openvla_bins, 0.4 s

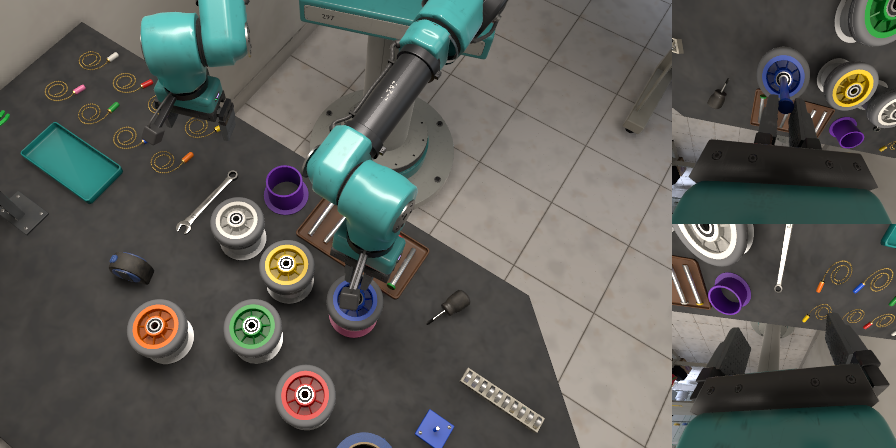R -237 -178 983, -1 42 91, -97 -24 10, 94. L 40 78 891, -9 57 82, -88 -43 20, 17. Camera 1032, 1 -42 -91

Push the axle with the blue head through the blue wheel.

128 128 128 128 128 128 255 128 130 131 128 128 128 26
